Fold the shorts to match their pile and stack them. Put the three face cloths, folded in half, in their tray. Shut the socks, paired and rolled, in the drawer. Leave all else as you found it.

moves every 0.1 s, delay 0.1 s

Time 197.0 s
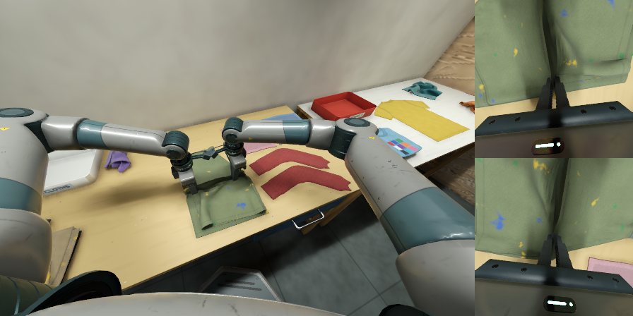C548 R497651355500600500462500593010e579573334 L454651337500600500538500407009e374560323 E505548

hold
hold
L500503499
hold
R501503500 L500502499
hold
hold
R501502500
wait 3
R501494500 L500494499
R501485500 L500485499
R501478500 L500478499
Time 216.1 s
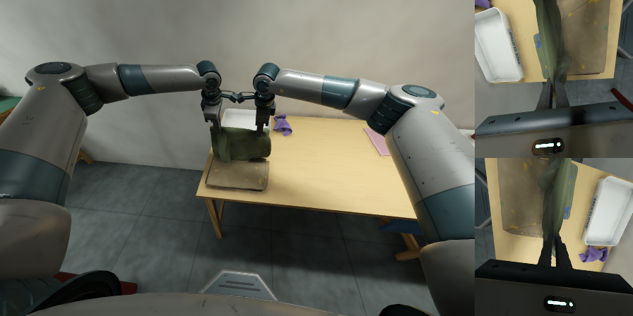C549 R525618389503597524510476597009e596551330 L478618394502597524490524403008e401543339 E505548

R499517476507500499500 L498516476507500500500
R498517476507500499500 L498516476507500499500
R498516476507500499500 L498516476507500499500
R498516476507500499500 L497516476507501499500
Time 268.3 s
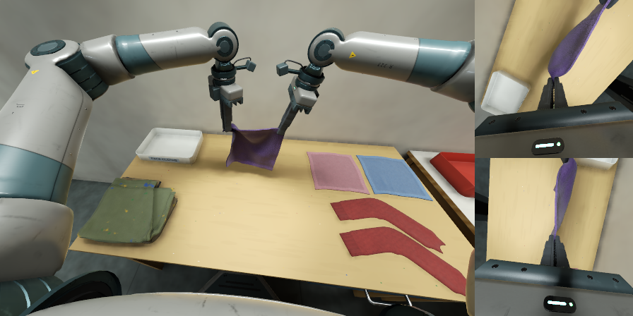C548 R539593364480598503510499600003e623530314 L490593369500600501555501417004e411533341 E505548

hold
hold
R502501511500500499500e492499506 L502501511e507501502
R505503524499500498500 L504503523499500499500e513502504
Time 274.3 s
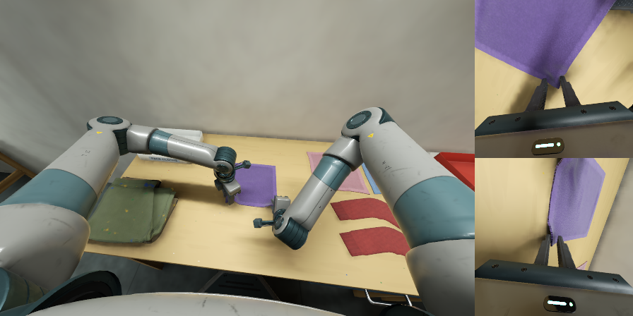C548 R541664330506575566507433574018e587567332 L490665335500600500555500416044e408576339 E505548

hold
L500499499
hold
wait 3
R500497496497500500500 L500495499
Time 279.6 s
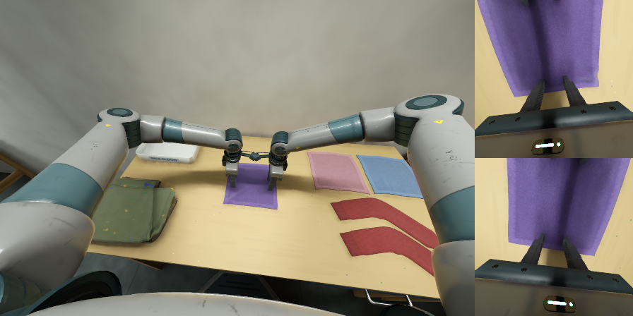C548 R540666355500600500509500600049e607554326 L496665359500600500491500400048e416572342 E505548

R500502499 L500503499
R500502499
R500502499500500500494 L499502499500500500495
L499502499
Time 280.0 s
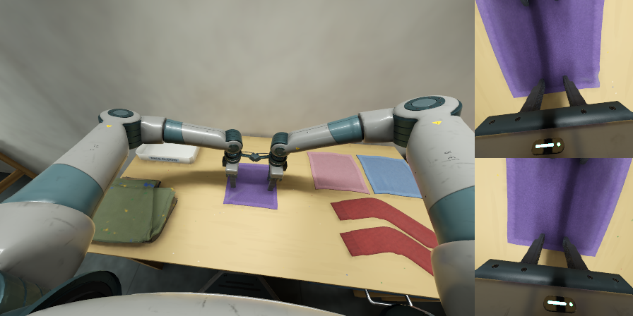C548 R540667355500600500509500600049e607555326 L496666359500600500491500400046e416572342 E505548

L499503499
R499501499 L500503499
hold
hold
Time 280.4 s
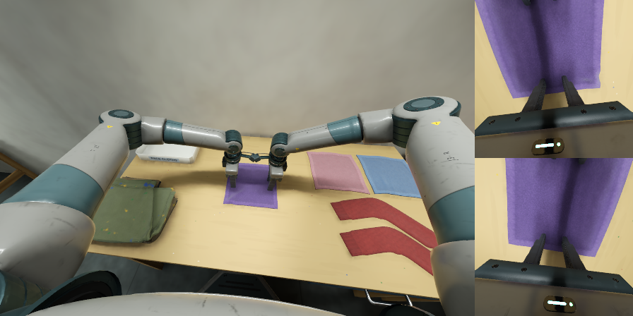C548 R540667355500600500509500600043e606555326 L496667359500600500491500400043e416573342 E505548

R500501499
hold
hold
R500501499
hold
R500502499 L499501499
hold
hold
R500501499
hold
L500502499
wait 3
L499501499
hold
R500502499
hold
L500502499
R500501499
hold
hold
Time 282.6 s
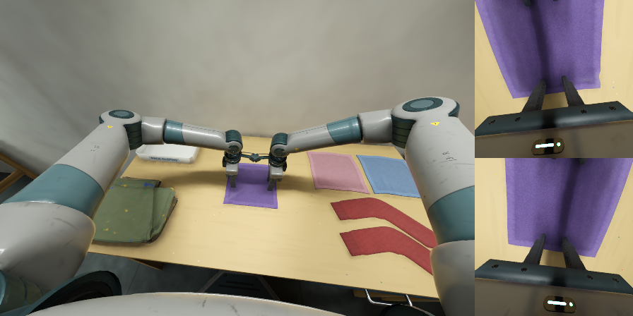C548 R540667355500600500509500600043e606556327 L496667360500600500491500400043e417573343 E505548

hold
R500502499 L499501499
hold
hold
R500501499
L500502499
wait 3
R500502499
L499501499
hold
hold
R500501499 L500502499
hold
hold
R500502499
hold
L499501499
hold
R500501499
L500502499
R500502499500500500491 L500502499500500500490
L500502499500500500490
R500501499
L499501499500500500503
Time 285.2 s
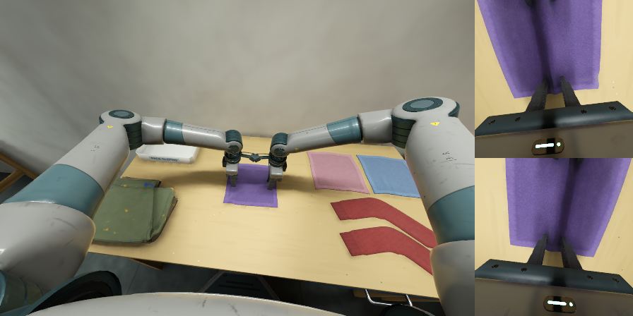C548 R540667355500600500509500600034e607556327 L496667360500600500491500400033e417573343 E505548

R500502499500500500495 L499501499500500500496
L499502499
hold
R500501499
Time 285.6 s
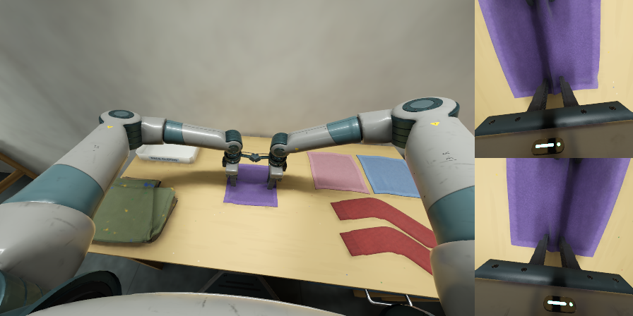C548 R540667355500600500509500600029e607556327 L496667360500600500491500400030e416573342 E505548

R500501499500500500493 L499501499500500500493
hold
R500502499 L499502499
hold
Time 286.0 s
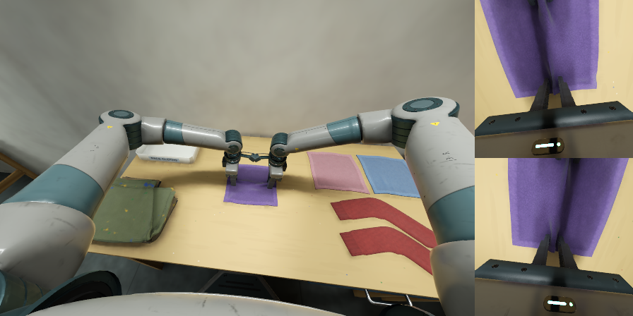C548 R540667355500600500509500600023e607556326 L496667360501600500491500400023e416573342 E505548

R500502499500500500494 L500502499500500501494
R500501499
hold
R500502499
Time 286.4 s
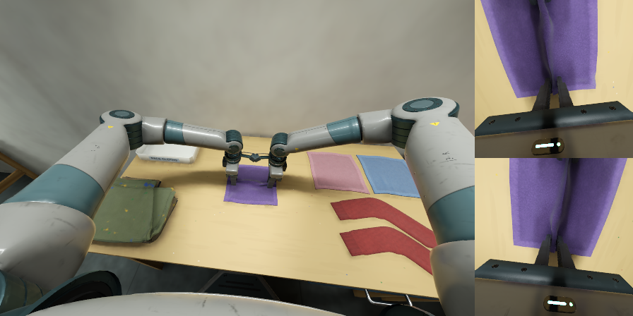C548 R540667355500600500509500600017e607556327 L496667360500600500491500400017e417573343 E505548

R500502499500500500494 L499501499500500500493
hold
hold
R500501498 L500502499
R500501498500500500495 L500502499500500500497
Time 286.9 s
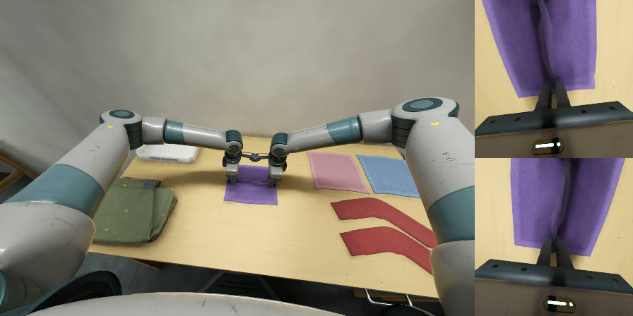C548 R540667355500600500509500600012e607556326 L496667360500600500491500400011e417573343 E505548

hold
R500502499
hold
R500502499500500500495
hold
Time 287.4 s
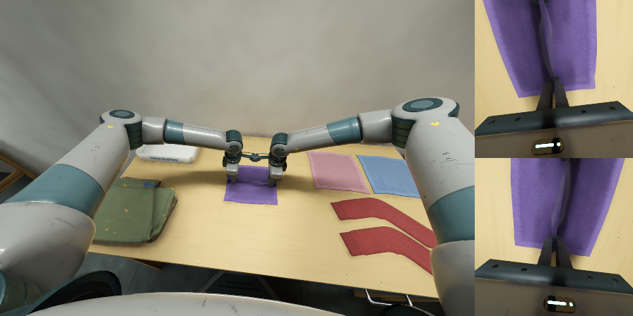C548 R540667355500600500509500600008e607556326 L496667360500600500491500400007e417573343 E505548

R500501499
hold
hold
R500502499
hold
hold
R500501499
hold
hold
hold
R500502499
hold
hold
R500501498
hold
hold
R500502499
hold
hold
R500501499
hold
hold
hold
R500502499
hold
hold
R500501499
hold
hold
hold
R500502499
hold
hold
R500501499
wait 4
R500502499
hold
hold
R500501499
hold
hold
hold
R500502499
hold
hold
R500501499
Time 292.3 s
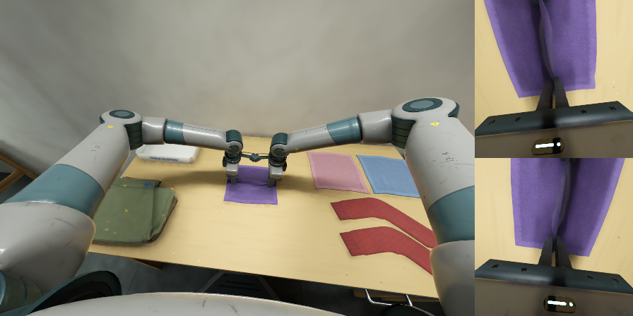C548 R540667355500600500509500600008e607556326 L496667360500600500491500400007e417573343 E505548

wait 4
R500502499
hold
hold
R500491498 L499491498
R500479498 L499480498
R500469499500501500500 L499469498
R500465499 L500464498500500500495
R500464498 L500463498
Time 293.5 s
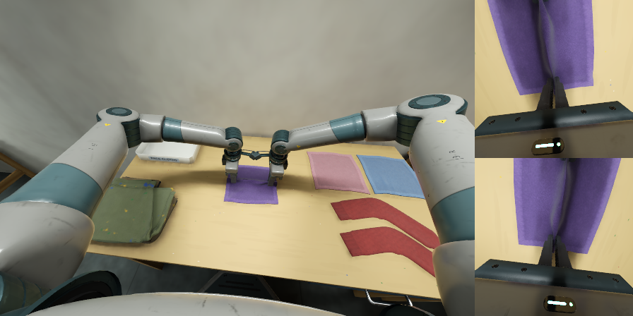C549 R540661355500600500509500600008e608551325 L495661359500600500491500400006e415569342 E505548

R500465498 L500465498
R500465499e503477497 L500465498e499477502
R500465499 L500465499
R499465499 L500465499
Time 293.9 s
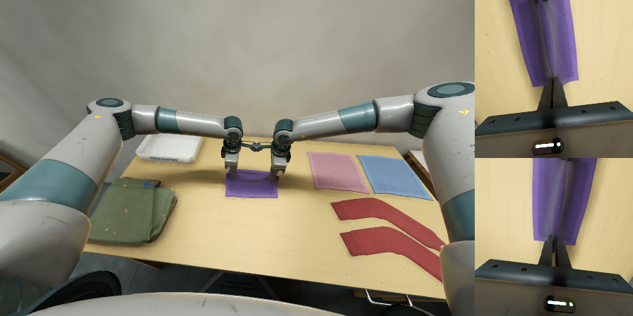C548 R540650355500600500510500600008e610543324 L495649359500600500491500400004e414561343 E505548

R500465498 L499465498
R500465498 L499465498
R500465499 L499465498
R500465499 L499465498
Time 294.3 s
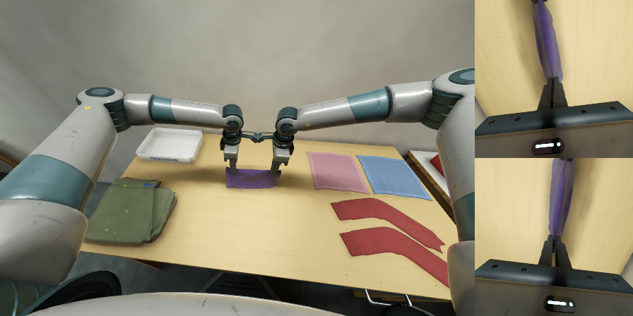C548 R540638355500600500510500600008e612537322 L495638359500600500491500400004e413555343 E505548

R499465499 L500465498
R500465499e501479495 L500465499
R499466499 L500467499
R500476499 L499476499
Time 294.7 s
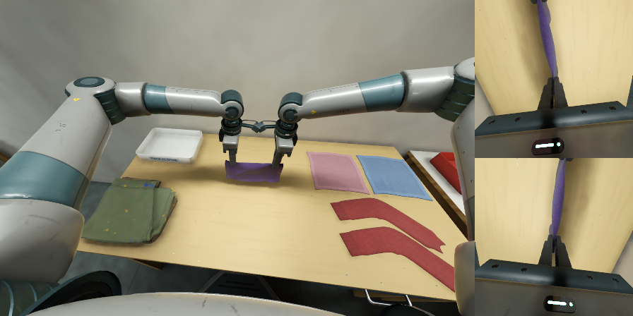C548 R540627355500600500510500600008e612530320 L495627359500600500491500400004e412549343 E505548

R500487498
R500495499
hold
L500499499
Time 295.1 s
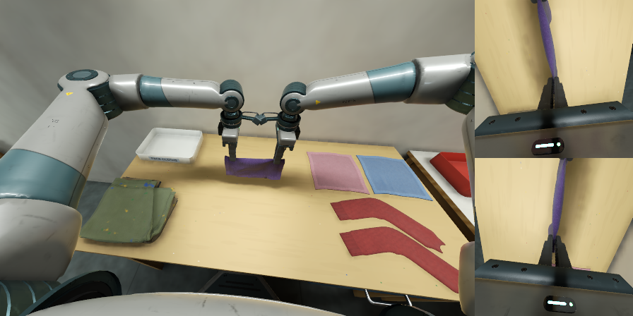C548 R540622355500600500510500600008e613528320 L495622359500600500491500400004e412547343 E505548

hold
hold
hold
hold
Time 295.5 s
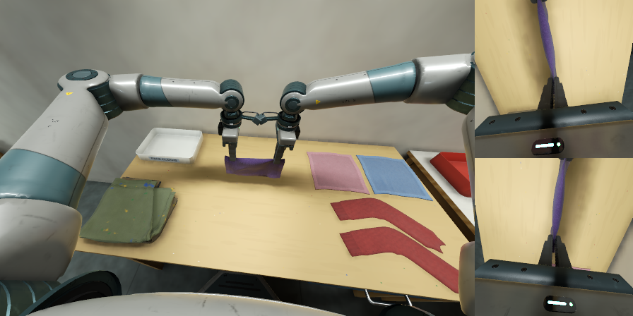C548 R540622355500600500510500600008e613528320 L495622358500600500491500400004e412547343 E505548

hold
hold
B500502500
B501511500
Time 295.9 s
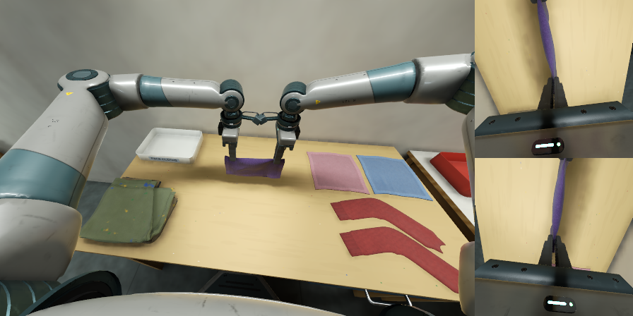C548 R540622355500600500510500600008e612528320 L495622358500600500491500400004e412547343 E505548

B503523500
L496499500500500499500 B505536500
B507547500
B508556500
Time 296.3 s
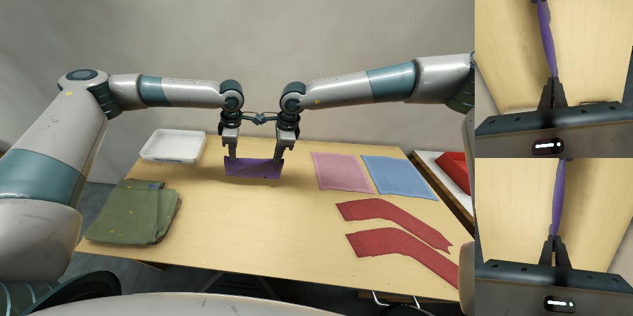C548 R539622355499600500510500600008e607528321 L494622359499600500491500400004e407547344 E505548

B508561500
B509563500
B509562499
B508559499
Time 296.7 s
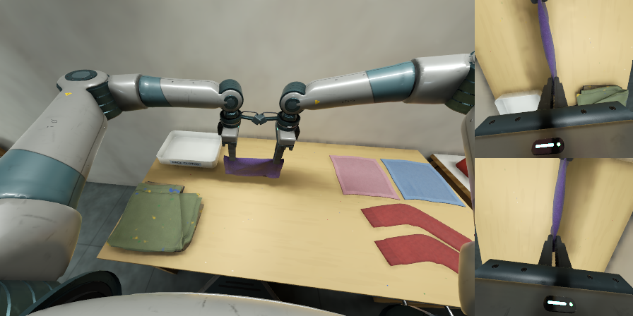C548 R540622355500600500510500600008e610528321 L495622359500600500491500400004e409547344 E505548

B507554500
B506546501
L501499498 B505536501
B503524500
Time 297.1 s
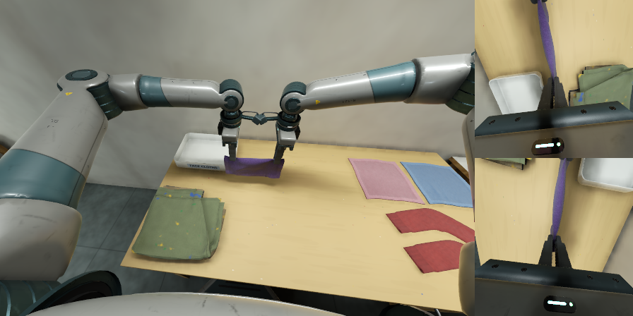C549 R540622355500600500510500600008e612528320 L496622358501600500491500400004e412547343 E505548

L504499498 B502511500
hold
hold
hold
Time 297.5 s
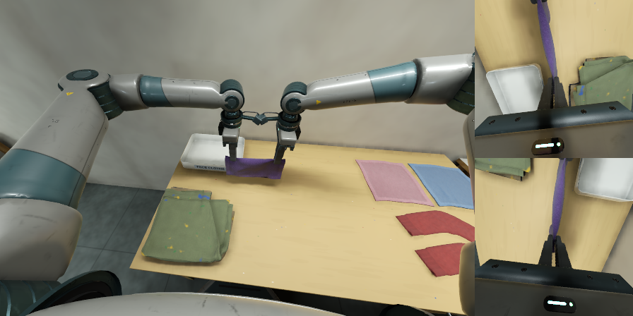C548 R540622355500600500510500600008e613528320 L496622358500600500490500400004e413547343 E505548

hold
hold
hold
hold
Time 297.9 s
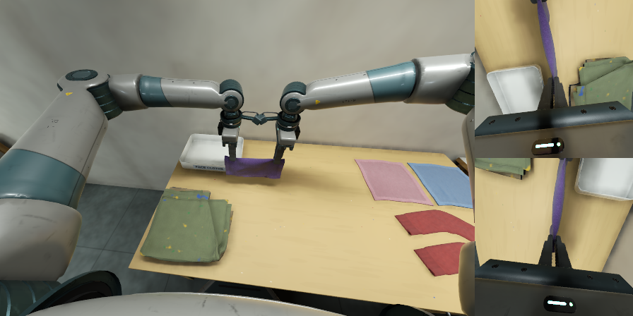C548 R540622355500600500510500600008e613528320 L495622358500600500491500400004e412547343 E505548

hold
hold
hold
hold
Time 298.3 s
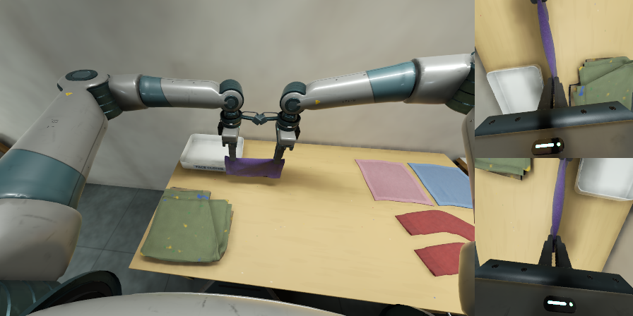C548 R540622355500600500510500600008e612528320 L495622358500600500491500400004e412547343 E505548

R489499512502500500500 L489499512502500500500
R478499525504500500500 L478499525504500500500
R469500535506500499500 L469500536506500499500
R466500539507500499500 L466500540507500499500
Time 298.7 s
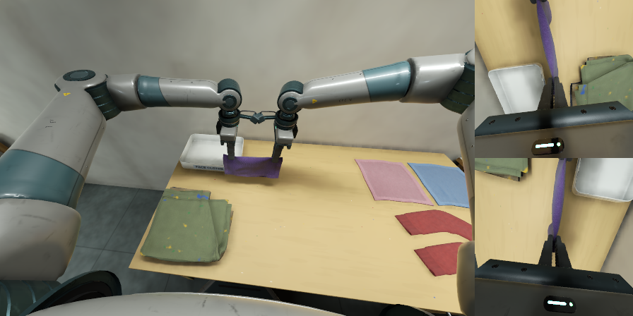C548 R536623360500600502510498599008e606529323 L491622363500600502490502400004e407547342 E505548

R466499539508500499500 L466500540508500499500
R467499538508500499500 L467499540508500500500
R468499538508500500500 L468499539508500500500
R468499539507500500500 L468499539507500500500e481501492
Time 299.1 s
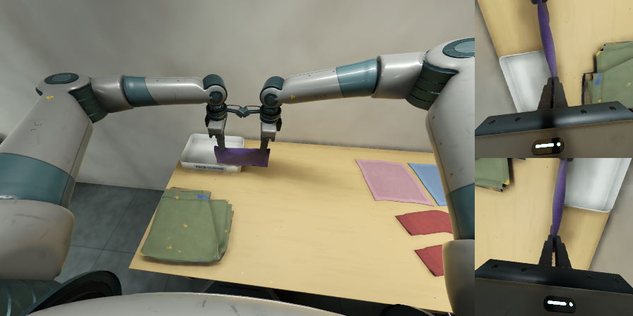C549 R525623373501599510510490599007e595530329 L481623377501600510490510401004e400548339 E505548

R467499539507500500500 L467499539508500499500e482499492
R467499539507500499500e457506512 L467499540508500499500
R467499539508500499500 L467499540508500499500
R467499539508500499500 L467499539507500500500
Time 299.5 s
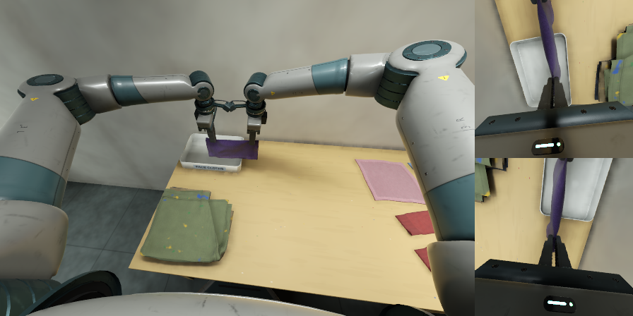C549 R514623386502599517510483598007e581532333 L470623390502598518490518402004e394547336 E505548

R468500538508500500500 L468500539507500500500
R468499538508500500500 L468499539508500500500
R468499539508500500500 L469499540508500499500
R468499539508500500500 L468498539508500499500
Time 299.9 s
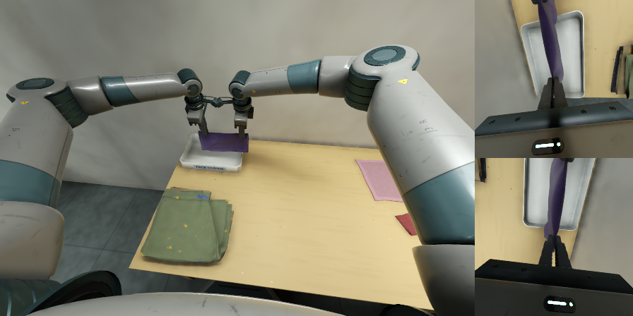C549 R503623399503597525510475596007e567535335 L459623403503597525490525404004e390549334 E505548

R468499538508500500500 L468498539508500499500
R470498536507500499500 L470498537508500500500
R479498525 L479498526
R489498513503500500500 L489498514
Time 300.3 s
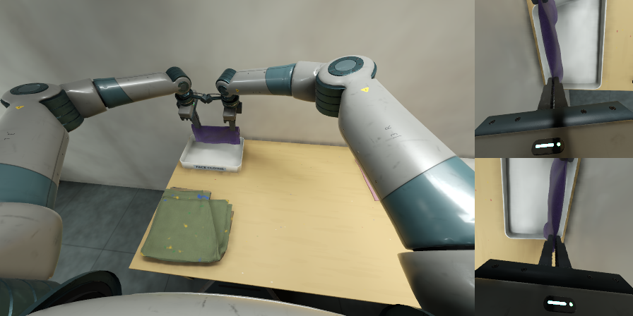C549 R493623412504595532509468594007e552541335 L448623416504595532490532406004e388551332 E505548

hold
hold
hold
R501499499501500500500
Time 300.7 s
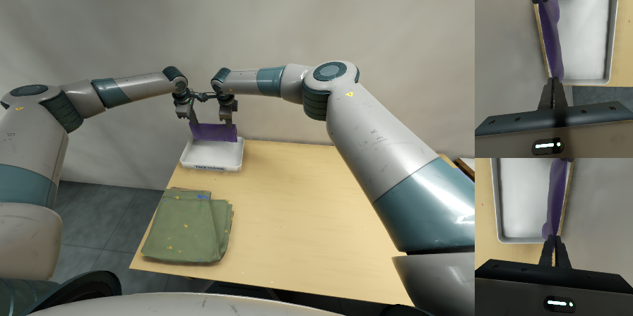C549 R491623414503594534509466594007e551541335 L446623419503594534490534406004e388551332 E505548

hold
hold
hold
hold
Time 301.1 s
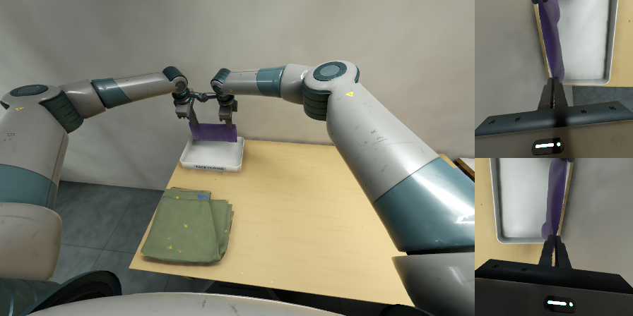C549 R491623414504594534509466593007e551541335 L446623419503594534490534406004e388551332 E505548

hold
R502498499 L502498498
hold
hold
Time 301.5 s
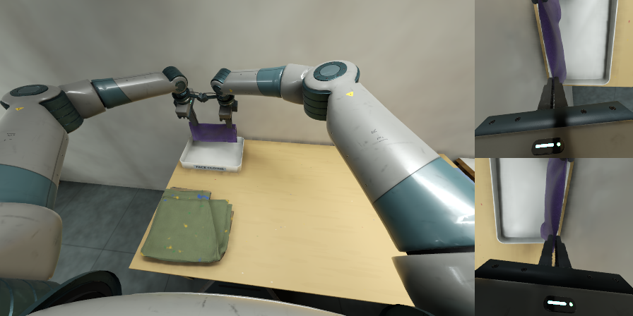C549 R491623415504594534509466593007e551541335 L447623419503594534490534406004e388551332 E505548

hold
hold
hold
hold
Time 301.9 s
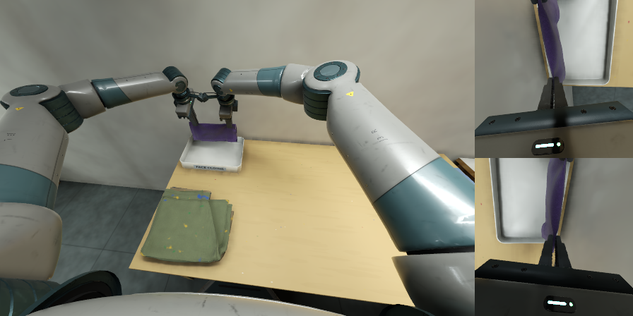C549 R491623415504594534509466593007e551541335 L447623419503594534490534406004e388551332 E505548

R501499498
hold
hold
hold
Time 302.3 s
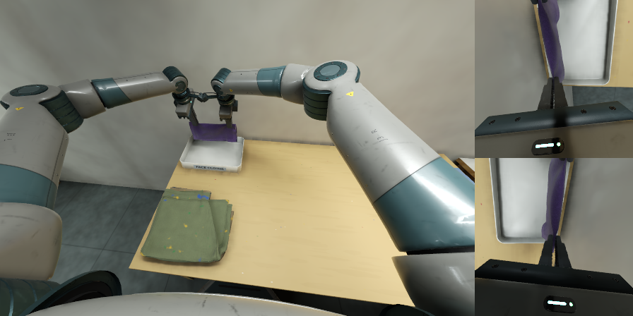C549 R491623415504594534509466593007e551541335 L447623419503594534490534406004e388551332 E505548

hold
hold
hold
hold
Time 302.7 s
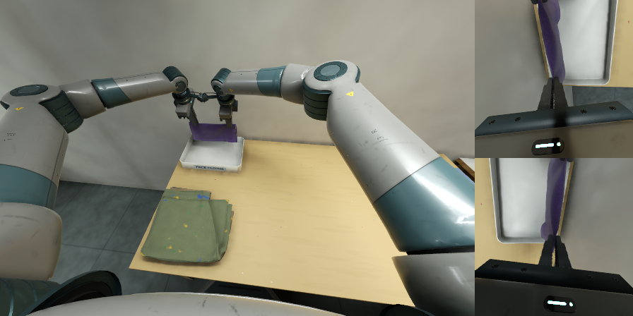C549 R491623415504594534509466593007e551541335 L447623419503594534490534406004e388551332 E505548

hold
hold
hold
hold
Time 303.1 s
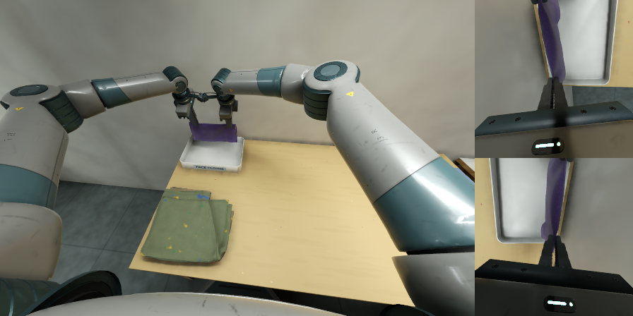C549 R491623415504594534509466593007e551541335 L447623419503594534490534406004e388551332 E505548

hold
hold
R501500498 L501500499
R501506499 L501506500
R501513499 L501513500
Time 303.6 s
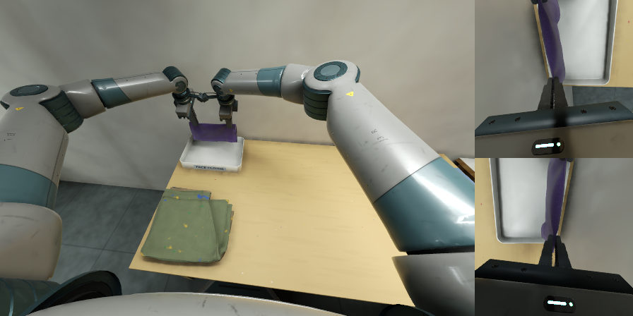C549 R491623415504594534509466593007e551541335 L447623419503594534490534406004e388552332 E505548

R501519500 L501518501
R501521500 L501521501501499500500
R501521500 L501521501e507511504
R501521500 L501521501e506510503
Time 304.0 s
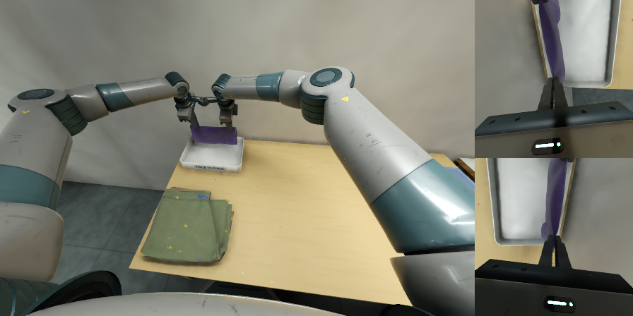C549 R491629415504594534509466593007e550546336 L447630419503594534491534406004e389555333 E505548

R501522500 L501521501
R501522499 L501522500501500500500
R500522495501499501500 L501521496503500499500
R500521489503499500500 L500521490504500499500
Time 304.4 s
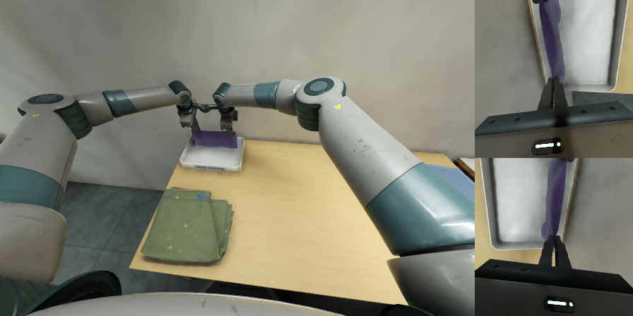C549 R491637415504594534509466593007e549551336 L447637420503594534491534406004e389559333 E505548

R500521485504499500500 L499521485505500499500
R499520483505500500500 L499520483505500500500
R500519482505500500500 L500519483505500500500
R500518481505500500500 L500518482505500500500
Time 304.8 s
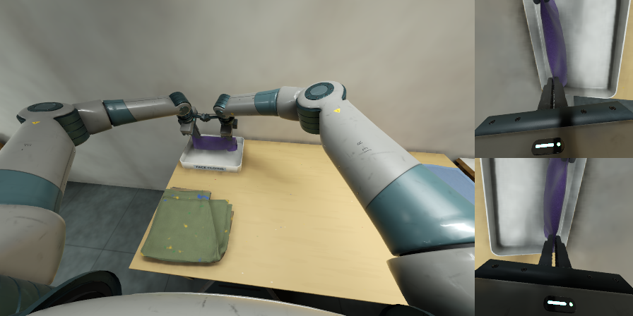C549 R490644411503592538509461592007e552552336 L446644416504592539491539408004e385563330 E505548

R500518480505500500500 L499517481506500499500
R499517480506500500500e499503501 L499516480506500499500
R498516480506500499500e497502500 L499516480507500499500
R499516480506500499500 L499516480506500499500
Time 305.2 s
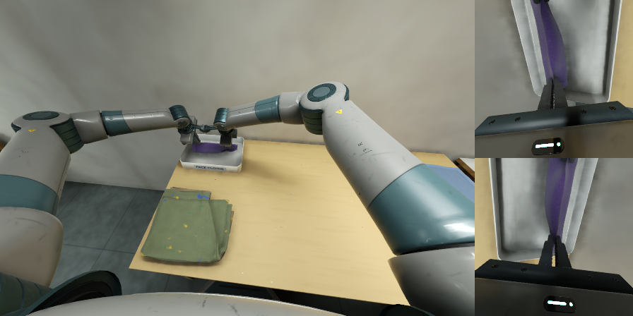C549 R490651405504590544508455589007e553552336 L446650410504589544492545411004e380567326 E505548

R499516480505500499500 L499517480506500499500e490510491
R499516480505500500500 L499516481506500499500e491511491
R499516480505500500500 L500516480506500500500e492513491
R499517479505500500500 L499516480505500500500
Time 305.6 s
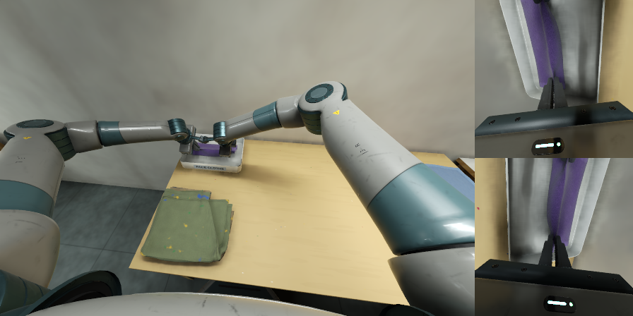C549 R490656399504586550508450586007e553553336 L445656404505586550492550414004e376570323 E505548

R499517479505500500500 L499516480505500500500
R499516480504500499500e500517499 L499515481505500499500
R499510486503500500500e499516500 L500511486
R500505492e499511500
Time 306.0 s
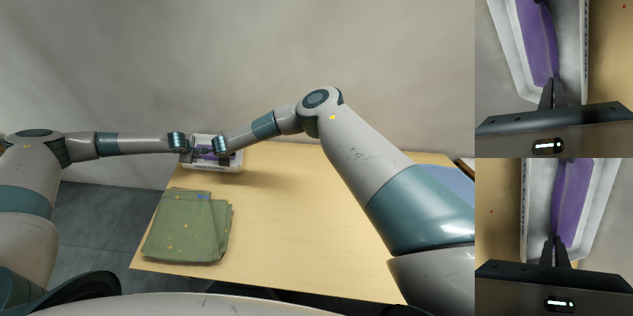C548 R489662393505584555508445583007e553557336 L445662398505584555493555417004e373575319 E505548

Re499506500 L501501497
hold
R501499499500500500500
hold
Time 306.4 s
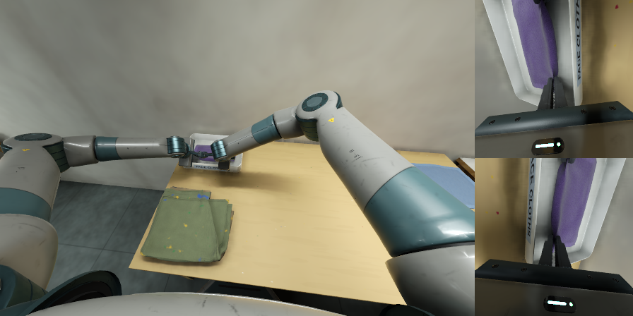C548 R489663392505583555508444583007e553558336 L445663397506583555493556417004e373575319 E505548

hold
L501498499501500500500
R500499499 L500499500
hold
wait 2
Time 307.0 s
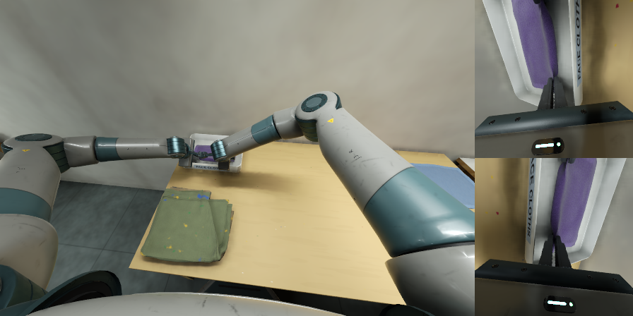C548 R489663392505583555508444583007e553558336 L445663397506583556493556418004e373576319 E505548

hold
R501499499501501500512 L500498499500500501515
L500498498500501501500
hold
hold
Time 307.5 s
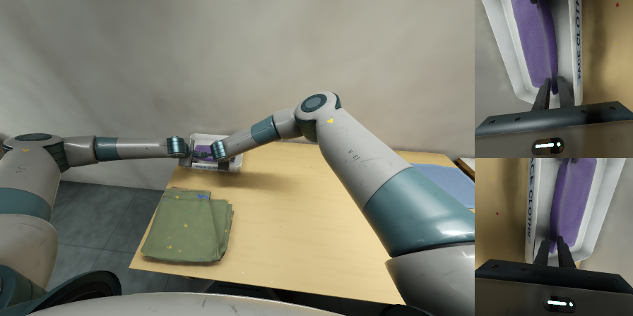C548 R489663392505583556508444582019e553558336 L444663397505583556492556417019e373575319 E505548

hold
R501497498 L500497498
R500490494499500500500 L500490494499500501500
R500482489498500500500 L500482489
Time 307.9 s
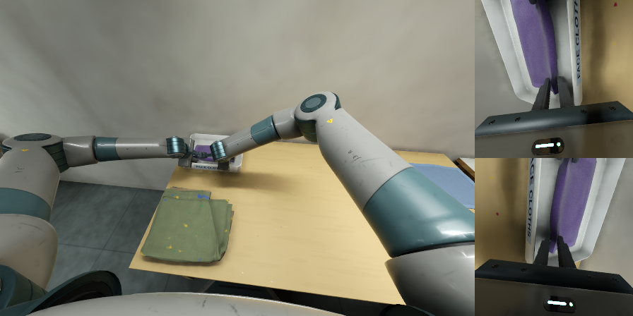C549 R489662392505583556508444582019e553558336 L444662396505583555491556417019e373575319 E505548

R499476485497500500500 L500475485498500500500
R500473483496500500530 L499473482496500500530
R500469483491500500500 L499468483491500501500
R500464484485500501500 L499465484485500502500
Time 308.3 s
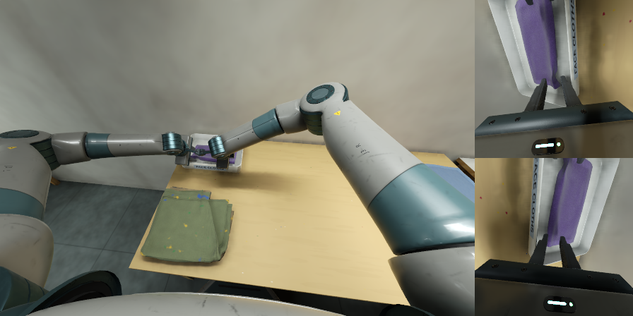C548 R488654387505585552508448585049e555551337 L444654391505585552491552415049e370570318 E505548

R500461486481500502500 L500461486480500503500
R499459485478500503500 L500460485478500503500
R499459485478500503500 L501458484477500502500
R499460485479500502500 L500459484478500502500e513470513
